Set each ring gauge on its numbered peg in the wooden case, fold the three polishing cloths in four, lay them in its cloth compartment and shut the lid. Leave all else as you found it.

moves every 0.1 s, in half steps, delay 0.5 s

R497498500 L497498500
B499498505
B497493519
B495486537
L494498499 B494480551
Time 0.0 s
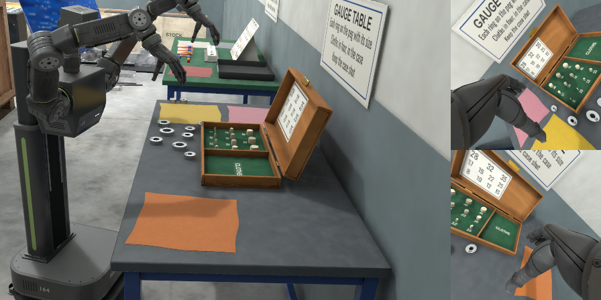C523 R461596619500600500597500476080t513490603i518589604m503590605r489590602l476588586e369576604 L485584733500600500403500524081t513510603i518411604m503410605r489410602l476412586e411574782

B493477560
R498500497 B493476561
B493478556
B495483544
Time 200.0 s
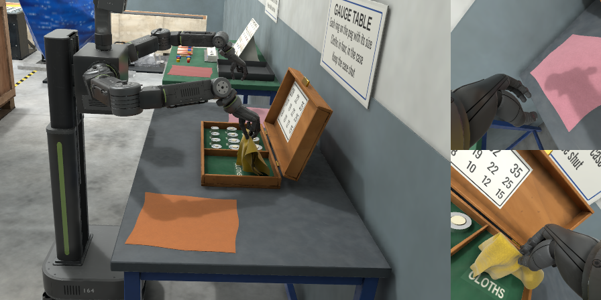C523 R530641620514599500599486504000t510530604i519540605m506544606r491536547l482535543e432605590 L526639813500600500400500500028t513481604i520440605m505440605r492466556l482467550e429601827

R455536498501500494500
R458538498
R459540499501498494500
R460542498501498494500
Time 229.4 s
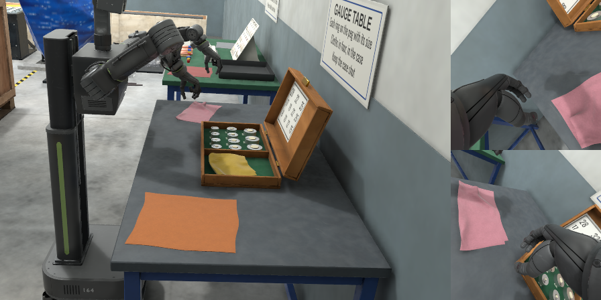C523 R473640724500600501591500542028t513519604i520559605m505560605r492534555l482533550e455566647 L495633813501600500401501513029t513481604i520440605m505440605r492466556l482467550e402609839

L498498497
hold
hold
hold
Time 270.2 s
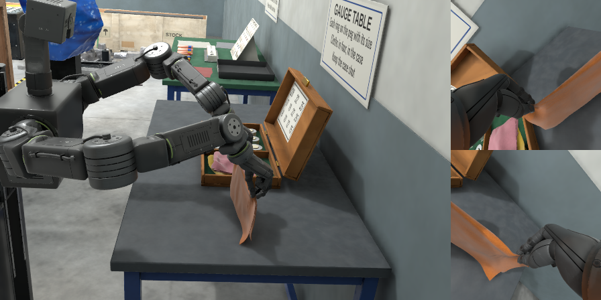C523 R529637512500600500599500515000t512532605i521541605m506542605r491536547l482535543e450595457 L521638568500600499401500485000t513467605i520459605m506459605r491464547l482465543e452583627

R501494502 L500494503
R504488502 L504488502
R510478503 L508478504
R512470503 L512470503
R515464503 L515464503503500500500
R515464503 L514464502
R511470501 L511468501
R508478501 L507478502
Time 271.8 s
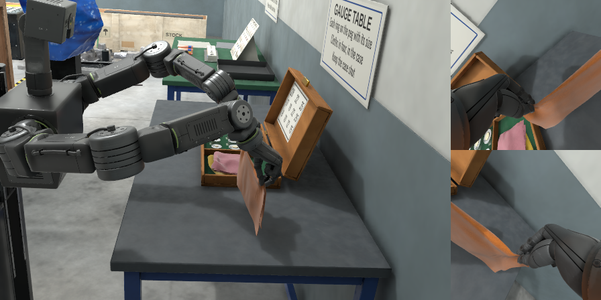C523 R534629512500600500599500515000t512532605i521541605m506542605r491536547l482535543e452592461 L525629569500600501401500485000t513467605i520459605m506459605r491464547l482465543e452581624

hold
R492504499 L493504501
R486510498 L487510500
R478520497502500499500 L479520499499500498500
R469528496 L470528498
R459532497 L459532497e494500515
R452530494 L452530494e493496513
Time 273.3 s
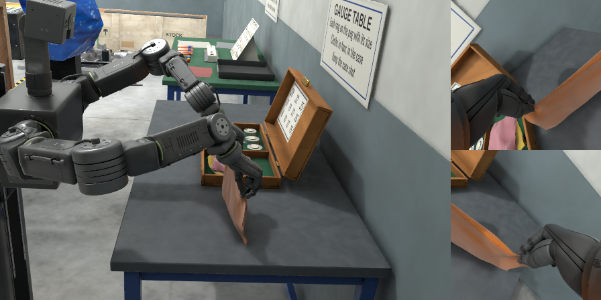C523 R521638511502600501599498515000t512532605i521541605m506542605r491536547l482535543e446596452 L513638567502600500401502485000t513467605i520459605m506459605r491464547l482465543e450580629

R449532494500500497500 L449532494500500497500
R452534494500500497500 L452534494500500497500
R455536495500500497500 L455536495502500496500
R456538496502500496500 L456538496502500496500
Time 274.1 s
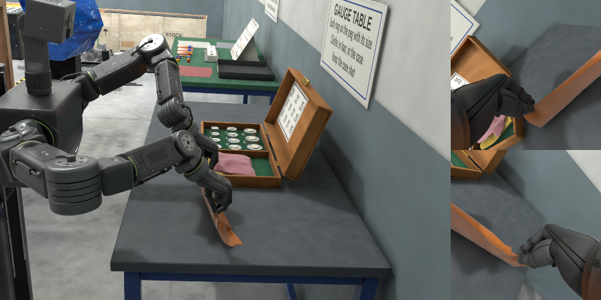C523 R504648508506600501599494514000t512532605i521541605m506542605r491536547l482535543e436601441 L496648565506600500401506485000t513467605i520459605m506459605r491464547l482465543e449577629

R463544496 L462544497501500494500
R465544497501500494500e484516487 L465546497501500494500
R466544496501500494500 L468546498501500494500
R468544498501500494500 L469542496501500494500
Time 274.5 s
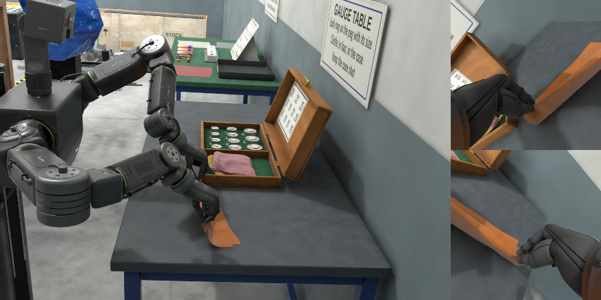C523 R497656507510600502599490514000t512532605i521541605m506542605r491536547l482535543e432605438 L489656563510600501402510485000t513467605i520459605m506459605r491464547l482465543e450577626

R474536500 L473534498
R482524499500500497500 L480524501500500497500
hold
hold
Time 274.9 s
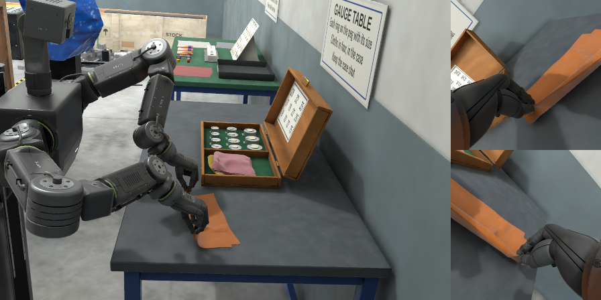C523 R491664506513599502598487514000t512532605i521541605m506542605r491536547l482535543e429609435 L483664563513599502402513485000t513467605i520459605m506459605r491464547l482465543e452579621

hold
R498500501
hold
Rt505532484 Lt504469484
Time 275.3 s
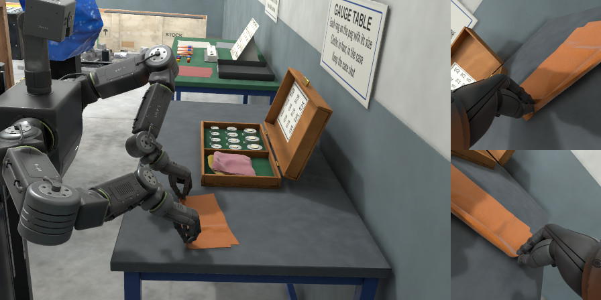C523 R487670506515599503598484514000t511532605i520541605m506542605r491536547l482535543e427612434 L479670562516599502402516486000t513468605i520459605m506459605r491464547l482465543e455583617

Rt504522490i497493497m499494496r500500501l500500501 Lt502479490i497508496m499506495r500500501l500500501
Rt502503497i500507500m500507499r501497503l500499503 Lt500498497i500493500m500492499r500501503l500501502
Rt501489499i500517500m500516500r500499504l501497505 Lt500512499i500484500m500483500r500503506l501502506
Rt501485500i500517501m499517501r500499504l501498505 Lt499515500i501483500m500482501r500502506l500502504
Rt500485501i499515500 L498500501t499515501i499486500m499487501
Rt500493501i499506500m500505501r500500502l500500502 Lt500506501i499494500m499495501r500500503l500500501
Rt500499500r500500502 Li499499500m499500500l501500501
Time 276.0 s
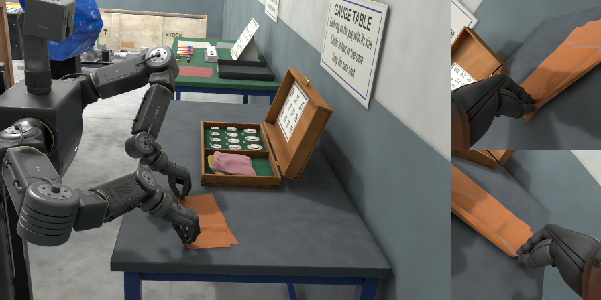C523 R487670506516599503598484514000t511532605i520541605m506542605r491536547l482535543e427612434 L479670562516599502402516486000t513468605i520459605m506459605r491464547l482465543e455584617

Rl500500501 Li500501500m500501500
Rm500499500r500500502 Ll500500501
Ll500500501
hold
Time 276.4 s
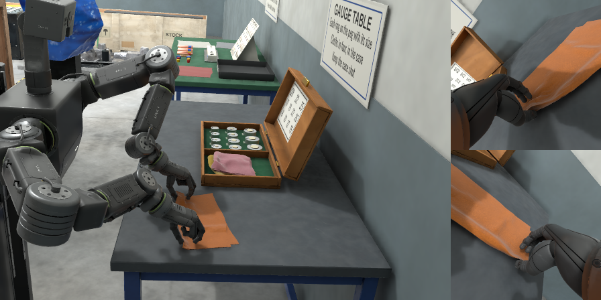C523 R487670505515599503598484514028t513519605i520559606m505560605r492534552l482533548e427612434 L479670562516599502402516486028t513481604i520440605m506440605r492466554l481467548e455584617

hold
R497490502 L498490501
R498478501 L498480501
R499458498 L498460501
R499442496 L498446501500502500500e480462513
R504436482500500503500 L503440500501508502500e471448515
R507436467498500504500 L506444501501514504500e469450519
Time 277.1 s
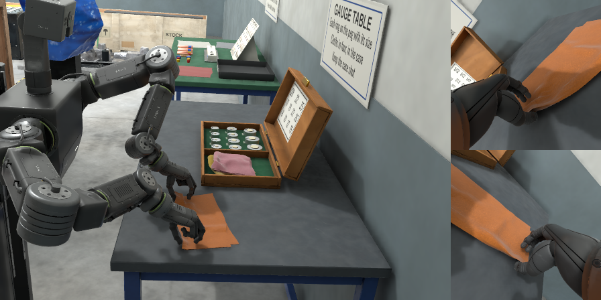C523 R487670506515599503598484514028t513519604i519560605m505559606r492534555l482533550e427612434 L479670562516599502402516486028t513481605i520440605m505440605r492466555l482467550e455584617

R511442453498500507500 L509454498502524506500
R513446446498500507500 L510462500501530507500
R515450442499500508500 L513466500501536507500
R515452442499500508500 L514464499501536507500
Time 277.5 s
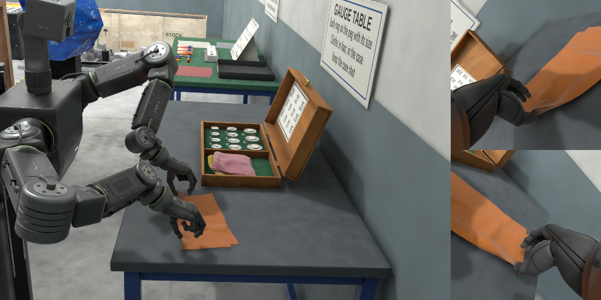C523 R487664505516599503598484514028t513519604i519560605m505559606r492534555l482533550e425610433 L479664562516599502402516486028t513481605i520440605m505440605r492466555l482467550e454580619

R515450442499500508500 L514462499502538509500
R515450442498500507500 L513462497502536509500e473482534
R515450442498502507500 L515462496502538509500e475482530
R514452440498502507500 L516462498502536509500
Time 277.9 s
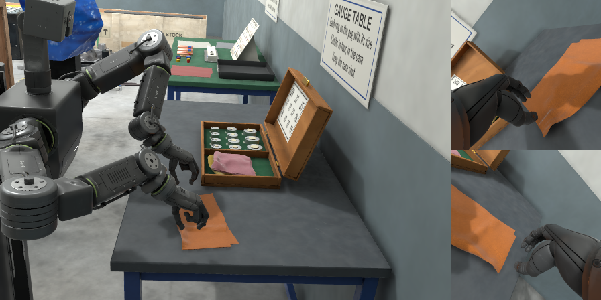C523 R489654498512599502598488514028t513519604i519560605m505559606r492534555l482533550e419607430 L480656561513599501401513498028t513481605i520440605m505440605r492466555l482467550e449572623

R514452443498500507500 L516460498502536509500
R512456447498500507500 L514464499499534508500
R511464459498500507500 L509470498499528506500
R506474472 L507478499498520504500
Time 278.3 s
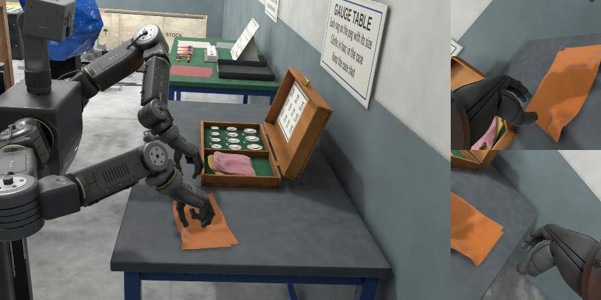C523 R492645487507600502599493514028t513519604i519560605m505559606r492534555l482533550e413606428 L483650561508600500402507521028t513481605i520440605m505440605r492466555l482467550e444570631

R502486486
R499492496
hold
L497498502
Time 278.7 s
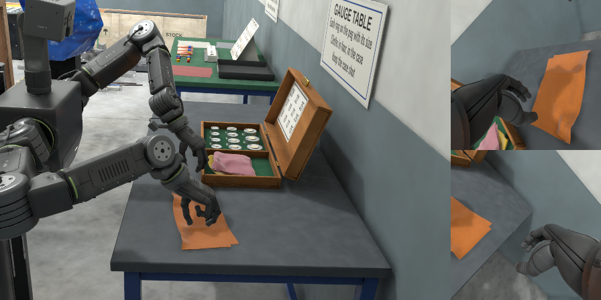C523 R495637477503600501599497514028t513519604i519560605m505559606r492534555l482533550e411605427 L486643560502600500409502542028t513481605i520440605m505440605r492466555l482467550e441568635

R498498501
hold
hold
L499502498500504500500t500504500i500496500m500496500
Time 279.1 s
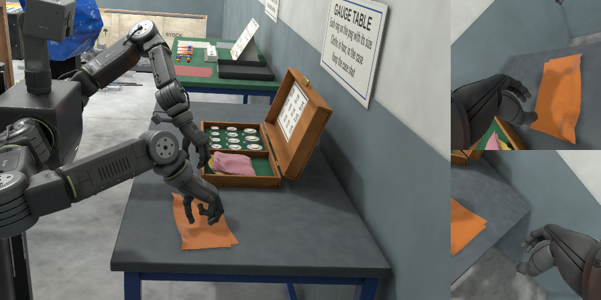C523 R495634473500600500599500514028t513519604i519560605m505559606r492534555l482533550e411605427 L487641560500600500413500550028t513481605i520440605m505440605r492466555l482467550e440568636

L501504492502510499500
L503510485502520499500
L505516478500530500500e518516488
L508520471500536500500
L509520470500540500500
L508520468500540500500
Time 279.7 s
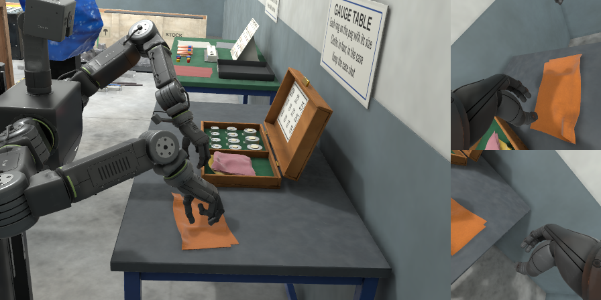C523 R496634472501600500599499514028t513519604i519560605m505559606r492534555l482533550e411605427 L487641559500600500413500550030t513482605i520440605m505440605r492466555l482467550e440568637

L508520468499540498500
L508520468497540500500
L509520470499542498500
L509522473500542500500
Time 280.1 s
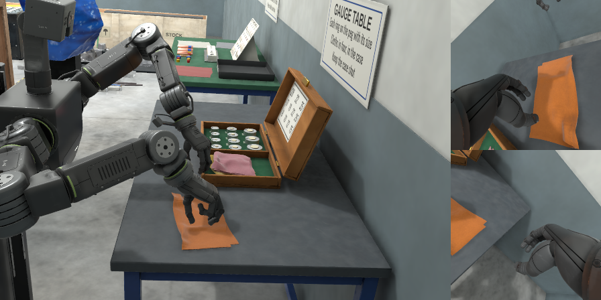C523 R496634472501600500599499514028t513519604i519560605m505559606r492534555l482533550e411605427 L488644555500600501424500565036t513485605i520437605m505436605r492466555l482467550e444571634

L506526475500540500500
L505532473500536500500
L506540472500532500500
L506552472499524498500e525550470
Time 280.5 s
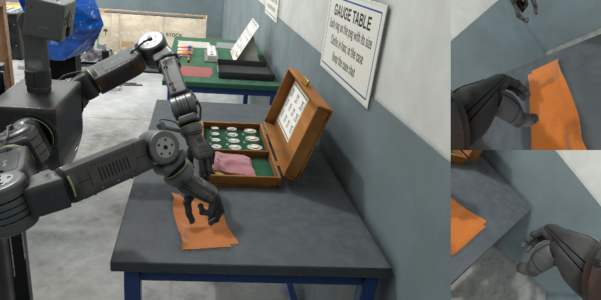C523 R496634472501600500599499514028t513519604i519560605m505559606r492534555l482533550e411605427 L490647550500600501440500580036t513485605i520437605m505436605r492466555l482467550e448577633

L505564473499516498500
L504570476499512498500
L502570480500510500500
L500556487500508500500
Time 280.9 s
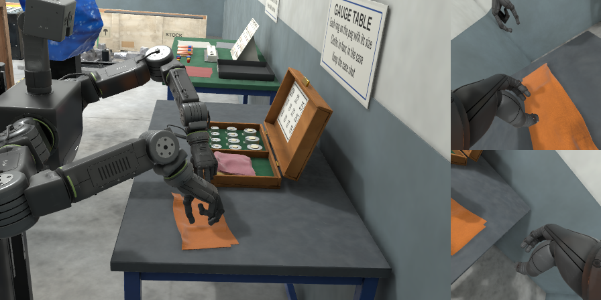C523 R496634472501600500599499514028t513519604i519560605m505559606r492534555l482533550e411605427 L492651544500600501461499592036t513485605i520437605m505436605r492466555l482467550e453587631

L499538493
L498520497499502498500
hold
hold
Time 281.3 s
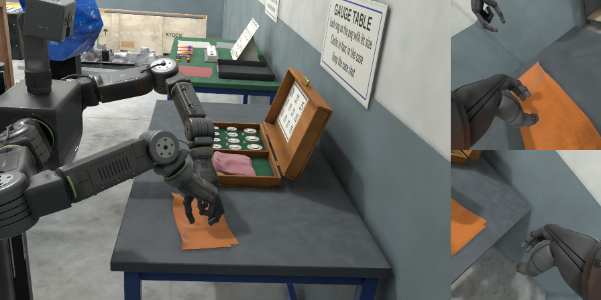C523 R496634472501600500599499514028t513519604i519560605m505559606r492534555l482533550e411605427 L493662539500600501473499596036t513485605i520437605m505436605r492466555l482467550e457596626

L498498501
hold
hold
L498500501
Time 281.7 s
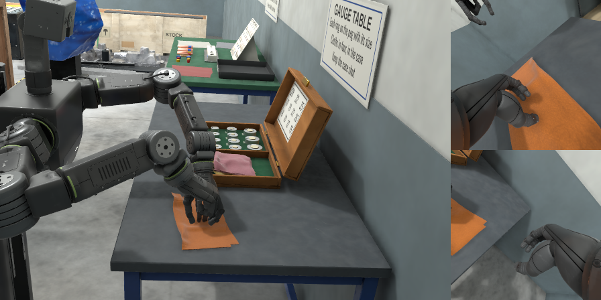C523 R496634472501600500599499514028t513519604i519560605m505559606r492534555l482533550e411605427 L493670537500600501477499597036t513485605i520437605m505436605r492466555l482467550e459602623

L497502502
L497504502
L497506502
L498506501
L498506501
L498506501
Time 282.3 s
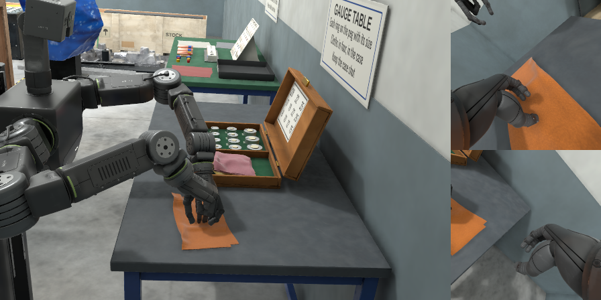C523 R496634472501600500599499514028t513519604i519560605m505559606r492534555l482533550e411605427 L493671537500600501477499597036t513485605i520437605m505436605r492466555l482467550e459603623

hold
Lt500500499
Lt500499499
L497506502
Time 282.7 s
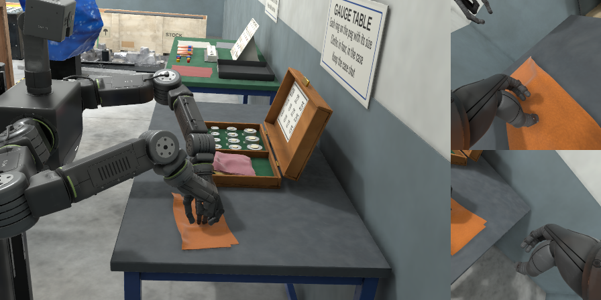C523 R496634472501600500599499514028t513519604i519560605m505559606r492534555l482533550e411605427 L493672537500600500477500597036t513485605i520437605m505437605r492466555l482467550e459603623

hold
Li501499500
Lt500498500i500502500m500502500
Lt500496500i500504500m500504500
hold
Lt500496500i500504500m500504500
Lt500496500i500504500m500504500
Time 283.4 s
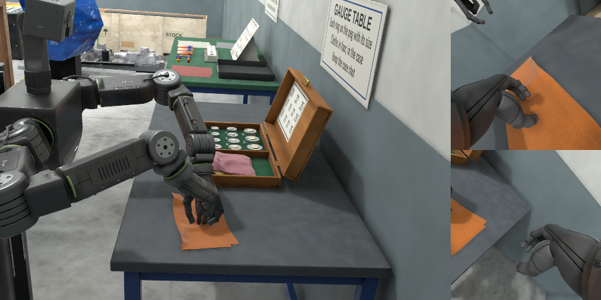C523 R496634472501600500599499514028t513519604i519560605m505559606r492534555l482533550e411605427 L493672537501600500477500597036t513485604i520437605m505437605r492466555l482467550e459604623

Li500504500m500504500
Lt500496500i500504500m500504500
Li500504500m500504500
L498504504t500496500i500504500m500504500
Lt500496500i500504500m500504500
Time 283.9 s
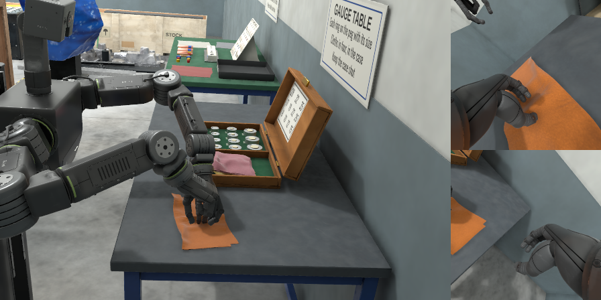C523 R495634472501600500599499514028t513519604i519560605m505559606r492534555l482533550e411605427 L493672537501600500477500597029t513482604i520440605m505441605r492466555l482467550e459604623

Lt500496500i500504500m500504500
Lt500496500i500504500m500505500
L498506501t500496500i500504500m500505500
Lt500495500i500504500m500505500
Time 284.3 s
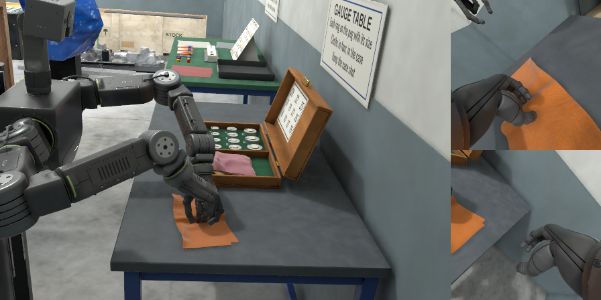C523 R495634472501600500599499514028t513519604i519560605m505559606r492534555l482533550e411605427 L493672537500600500477500597022t513479604i520444605m505445605r492466555l482467550e459604623

Lt500495500i500504500m500505500
L498506504t500494500i500505500m500505500
L498506504t500499500i500505500m500506500
Li500505500m500505500
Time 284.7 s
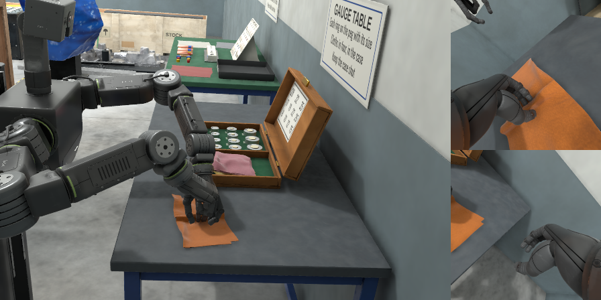C523 R496634472501600500599499514028t513519604i519560605m505559606r492534555l482533550e411605427 L493672537500600500477500597014t513476604i520449605m505450605r492466555l482467550e459603623

Li500505500m500506500
L497504502i500505499m500506500
Lt501492498i499503499m499503498
L498506504t502479494i498507497m498508495r500500498l500500499
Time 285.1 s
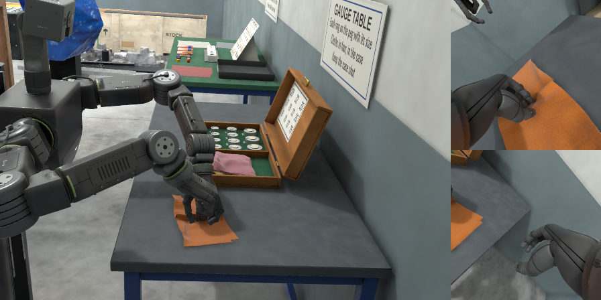C523 R495634472501600500599499514028t513519604i519560605m505559606r492534555l482533550e411605427 L493671537500600501477500597007t512474605i520454605m506455606r492466555l482467550e459603623

Lt504469487i496511494m498512492l500500498
Lt504467485i496513493m499514491r500500497l501500498
Ll501499498
Lr500500498l501499498
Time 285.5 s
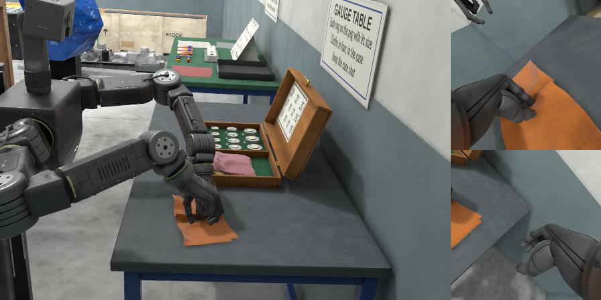C523 R496634472501600500599499514028t513519604i519560605m505559606r492534555l482533550e411605427 L493671537501600500477500597004t512476605i520459605m506460606r492466555l482467550e459603623

Lr500500498
Lr500500498l500500498
Lr500500498
L497506502r500500498l500500498
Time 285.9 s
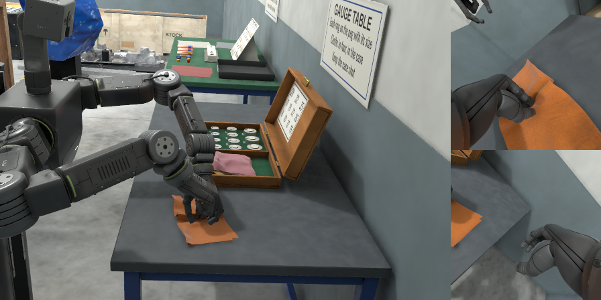C523 R495634473501600500599499514028t513519604i519560605m505559606r492534555l482533550e411605427 L493672537500600501477499597000t512473605i520460605m505461605r492466553l482467548e459603623

Lr500500498
Lr500499498l500499498
hold
L498504501
Lr500499499
hold
L497506502
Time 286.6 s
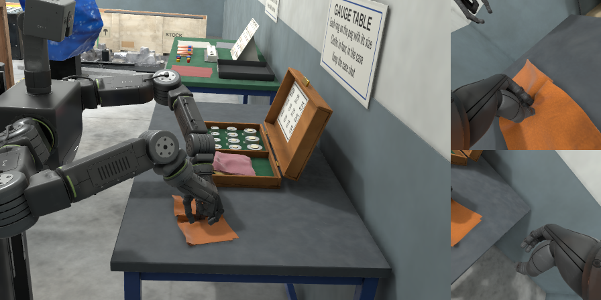C523 R495634472501600500599499514028t513519604i519560605m505559606r492534555l482533550e411605427 L493672537501600501477500597000t512472604i519459605m505461605r492466549l482466544e459603623

Lr499499499
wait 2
L498492501
L498482501
L498460501
L497440502
L497424502
L497416502e492464506
L498416504e491460505
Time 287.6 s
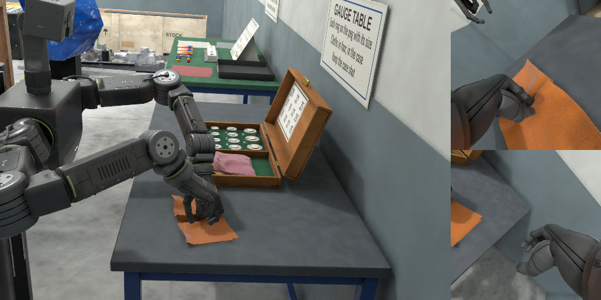C523 R496634472501600500599499514028t513519604i519560605m505559606r492534555l482533550e411605427 L493671537500600501477499597000t512472604i519459605m505461605r491464547l482465543e459603623

L498416504e490460503
L498414504498498501500e490462503
L499414506498496501500
L501414507498494501500
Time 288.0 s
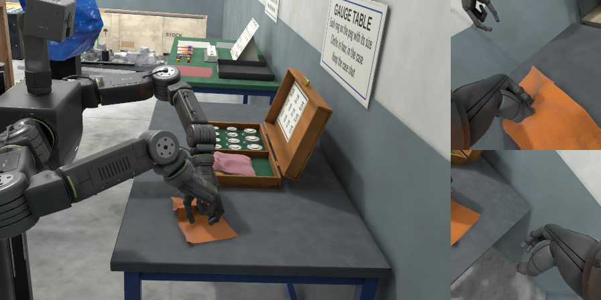C523 R496634472501600500599499514028t513519604i519560605m505559606r492534555l482533550e411605427 L493661537501600501477499597000t512472604i519459605m505461605r491464547l482465543e458598625

L502416509500494500500
L506418513500494500500
L507422522500492500500e485468507
L513434533500488500500e484472515
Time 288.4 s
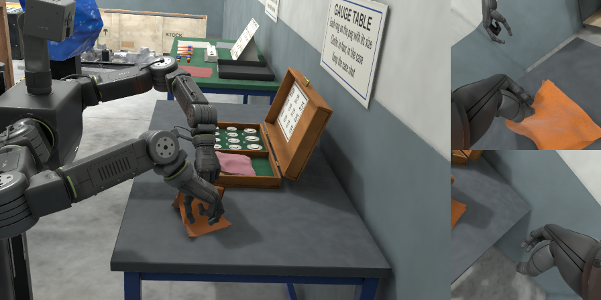C523 R496634472501600500599500514028t513519604i519560605m505559606r492534555l482533550e411605427 L494648537500600500476500597000t512472604i519459605m505461605r491464547l482465543e456592626

L516450543498484501500e483476521
L518468549500478500500
L521482552500472500500
L524490560500468500500
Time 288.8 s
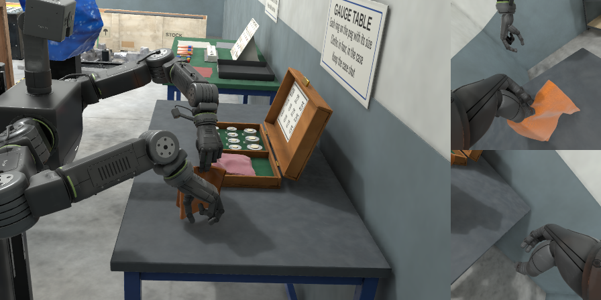C523 R496634472501600500599499514028t513519604i519560605m505559606r492534555l482533550e411605427 L494633539500600500473500596000t512472604i519459605m505461605r491464547l482465543e454586627

L529492569500466500500
L532494576500466500500
L534494578500466500500e478490533
L534496578500466500500
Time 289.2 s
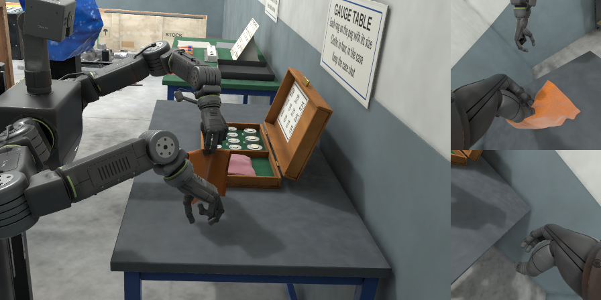C523 R496634472501600500599499514028t513519604i519560605m505559606r492534555l482533550e411605427 L498623546500600500462500593000t512472604i519459605m505461605r491464547l482465543e450581632

L531494575502468499500
L531496572502468499500
L531496572502466499500
L530496570500466500500
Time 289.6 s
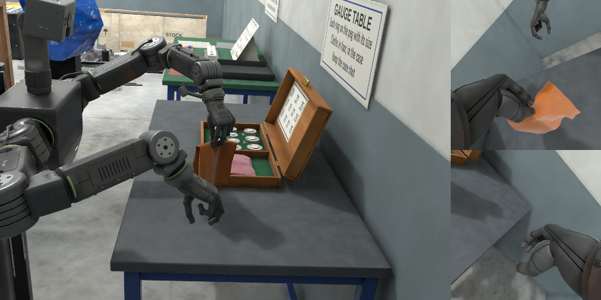C523 R496634472501600500599499514028t513519604i519560605m505559606r492534555l482533550e411605427 L503622558499600499444500583000t512472604i519459605m505461605r491464547l482465543e446579639

L530498570500466500500e486492514
L531498572502466499500i496515493e487492513
L533498574500466497500e487494513
L536498574500468497500e490500513
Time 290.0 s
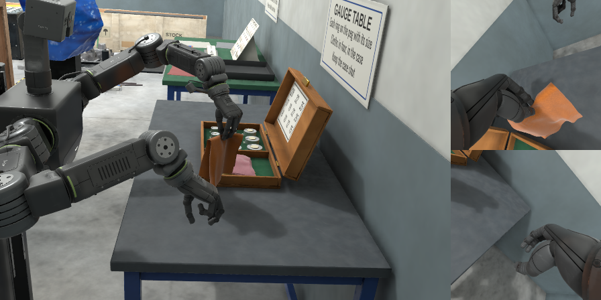C523 R496634472501600500599499514028t513519604i519560605m505559606r492534555l482533550e411605427 L509622569500600499430500572000t512472604i519459605m505461605r491464547l482465543e443578643

L537500575499468496500t505468485m498514491e492500512
L537502575499468496500
L537502575501466494500
L536502574501466494500
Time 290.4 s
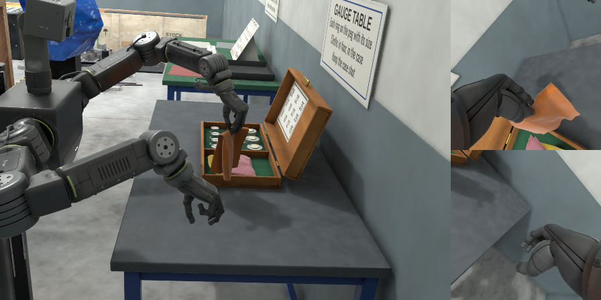C523 R496634472501600500599499514028t513519604i519560605m505559606r492534555l482533550e411605427 L515621582500600499417500556000t512472604i519459605m505461605r491464547l482465543e440577646

L536502571501466494500
L535502570499466493500
L533502568499466493500t505468485
L532502566499468496500e505500493
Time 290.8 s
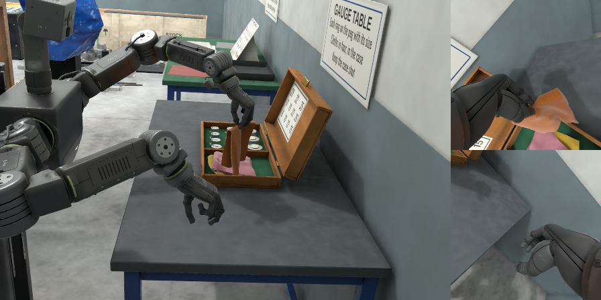C523 R496634473501600500599499514028t513519604i519560605m505559606r492534555l482533550e411605427 L522622595502600499408502538000t512472605i520459605m505460605r491464547l482465543e438577649

L531502562499470496500e509506493
L524502550500476497500e509512495
L516502536500482497500m498515491e510516500
L508500519
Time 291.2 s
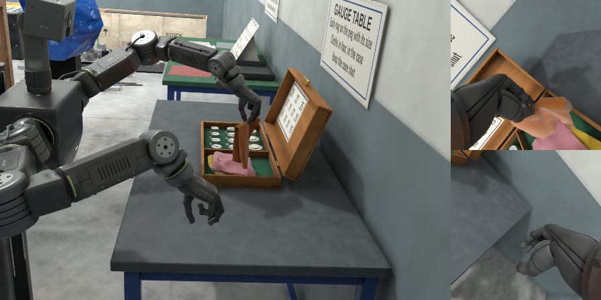C523 R496634473501600500599499514028t513519604i519560605m505559606r492534555l482533550e411605427 L529622607505600499402505518000t512472605i520459605m505460605r491464547l482465543e438578650

hold
hold
L497498500502500499500
hold
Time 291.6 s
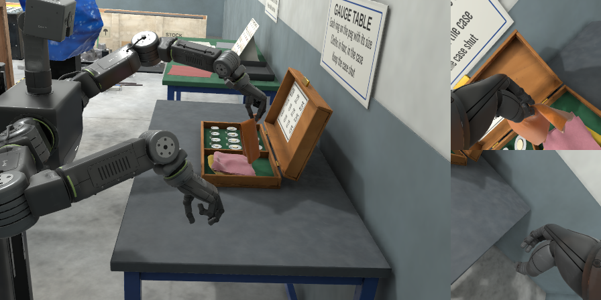C523 R496634473501600500599499514028t513519604i519560605m505559606r492534555l482533550e411605427 L535623618507600499400507500000t511472605i520460605m505460605r491464547l482465543e439579649

hold
hold
hold
hold
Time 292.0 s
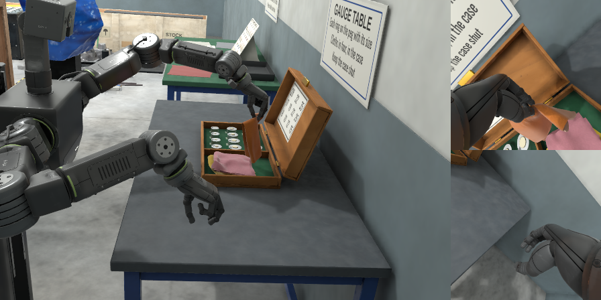C523 R496634473501600500599499514028t513519604i519560605m505559606r492534555l482533550e411605427 L536623620508600500400508496000t511472605i520460605m505460606r491464547l482465543e439580650

hold
hold
hold
hold
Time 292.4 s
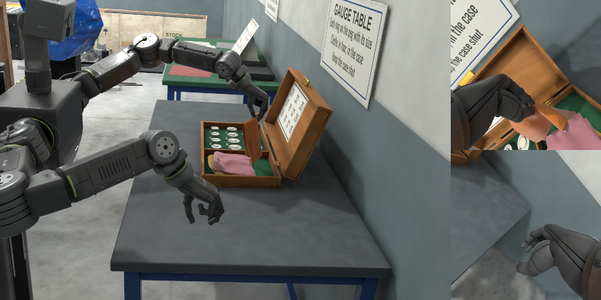C523 R496634473501600500599499514028t513519604i519560605m505559606r492534555l482533550e411605427 L536623620508600500400508496000t511472605i520460605m505460606r491464547l482465543e439580650

hold
hold
hold
hold
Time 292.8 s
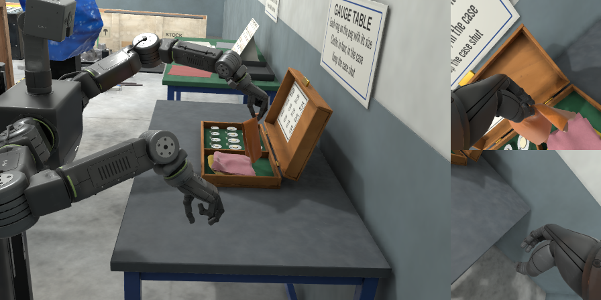C523 R496634473501600500599499514028t513519604i519560605m505559606r492534555l482533550e411605427 L536623620508600500400508496000t511472605i520460605m505460606r491464547l482465543e439580650

hold
hold
hold
hold
